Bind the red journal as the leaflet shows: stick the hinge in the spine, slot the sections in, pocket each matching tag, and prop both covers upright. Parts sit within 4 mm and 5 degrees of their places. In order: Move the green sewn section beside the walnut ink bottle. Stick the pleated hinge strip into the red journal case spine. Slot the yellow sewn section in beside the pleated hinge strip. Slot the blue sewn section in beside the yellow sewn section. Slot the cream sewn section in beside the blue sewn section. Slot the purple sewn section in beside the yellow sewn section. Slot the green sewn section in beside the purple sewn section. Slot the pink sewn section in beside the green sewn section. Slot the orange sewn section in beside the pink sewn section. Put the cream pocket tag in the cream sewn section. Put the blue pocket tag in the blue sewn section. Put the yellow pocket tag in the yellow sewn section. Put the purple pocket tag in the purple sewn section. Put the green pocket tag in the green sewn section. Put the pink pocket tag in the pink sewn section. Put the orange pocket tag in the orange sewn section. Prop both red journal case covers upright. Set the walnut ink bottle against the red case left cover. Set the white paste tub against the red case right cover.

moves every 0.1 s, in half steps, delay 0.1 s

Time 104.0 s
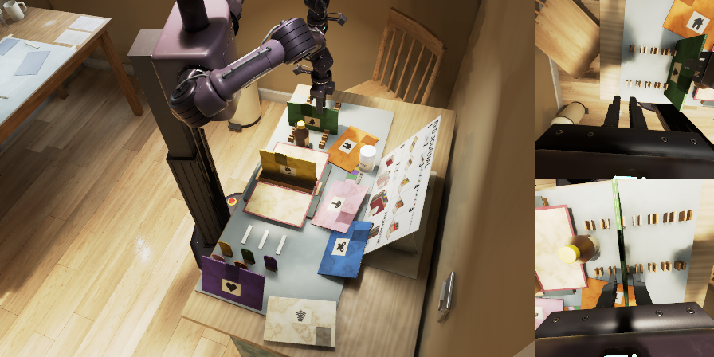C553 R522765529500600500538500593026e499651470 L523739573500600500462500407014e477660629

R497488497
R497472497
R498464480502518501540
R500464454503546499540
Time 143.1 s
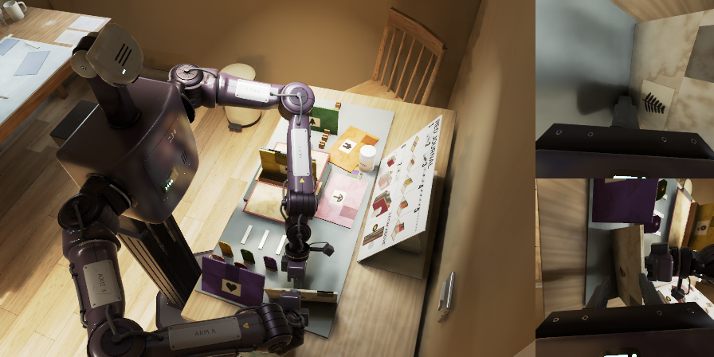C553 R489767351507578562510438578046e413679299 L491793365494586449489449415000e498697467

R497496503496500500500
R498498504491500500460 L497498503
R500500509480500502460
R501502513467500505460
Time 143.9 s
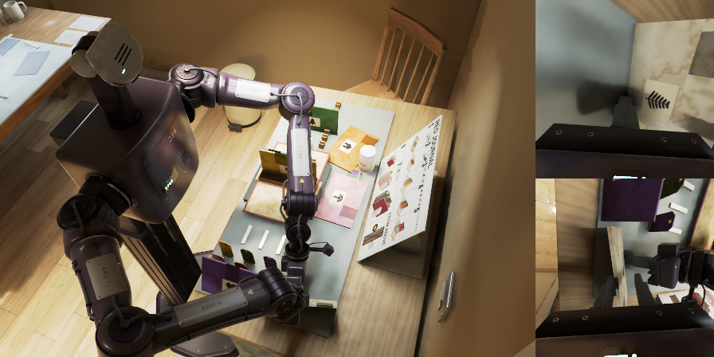C553 R489767353505593535512465593025e421673303 L491793365494586449489448415000e498697468

R497496507493500501500 L500482515
R498496506496500500500 L501480518
R498498504 L501486513
hold
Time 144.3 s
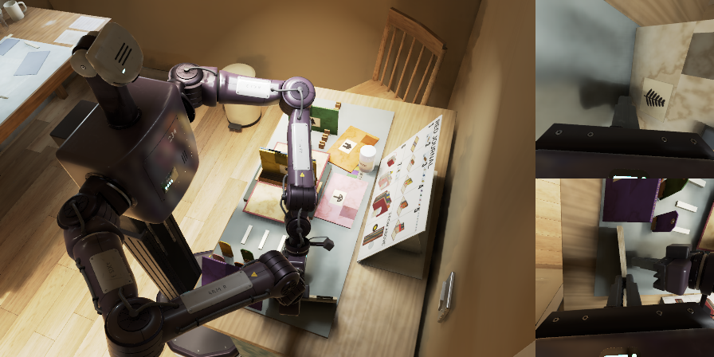C553 R489766355504596528512472595005e424671305 L491789368494586449489448415000e499695471

hold
L497500501
hold
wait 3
R498498504
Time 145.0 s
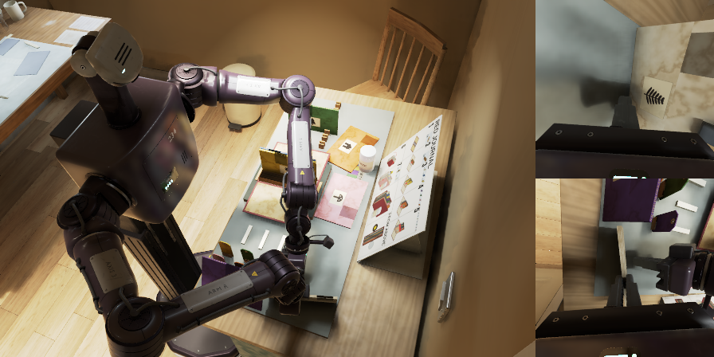C553 R489766355504596528512472595005e424671305 L491789369494586449489448415000e499695472

hold
hold
hold
R498488499 L499482513
R498478495498500499500 L501462522502500501500
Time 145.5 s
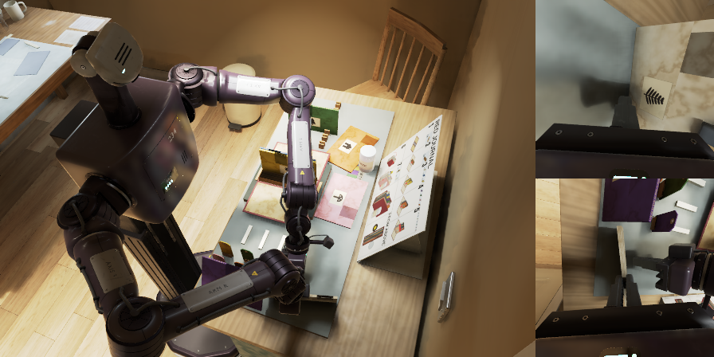C553 R489766355504596528512472595005e424671305 L491789369494586449489448415000e499695472

R502464490496500500500e504476506 L503442528513500499500
R512452483490500502500e513464514 L503432529530500496500
R539448471477500503500 L500428524549500493500
R557452464465500505500 L500430520562500492500
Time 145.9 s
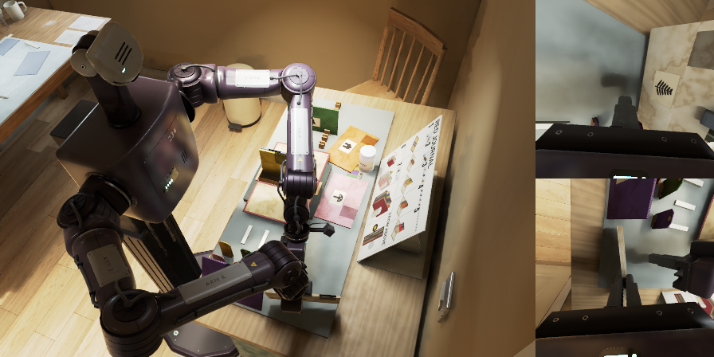C553 R492757352503598522513478597005e424666306 L492776375496593463488463408000e500686472

R554462467465500505500 L503440514557500494500e477430377
R540472478475500502500 L500454511541500496500e471440405
R518484493487500501500 L496474509523500497500
R502492501
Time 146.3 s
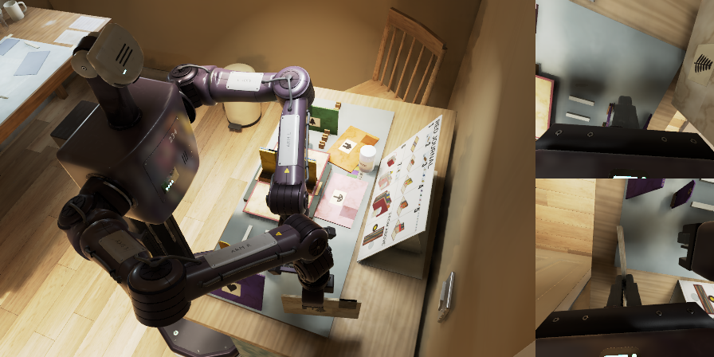C553 R503750345500600501513499599005e436659318 L493764377499600498487498401000e497670450

hold
hold
hold
hold
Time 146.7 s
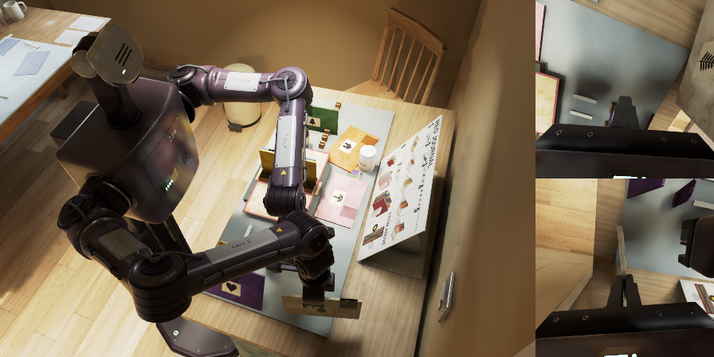C553 R503750345500600500513500599005e437658319 L492764378500600500487500401000e496669448

R497500503 L499498502
R497500503
hold
hold
B499503500
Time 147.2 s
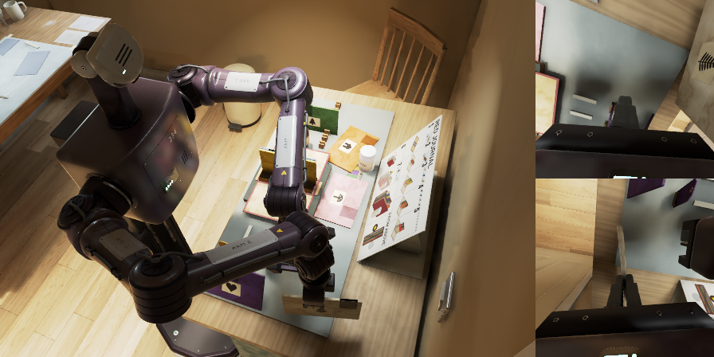C553 R503750345500600500513500599005e437658319 L492764378500600500487500401000e496669448

B497511500
B493522500
R500496511 B489534500
B486544500
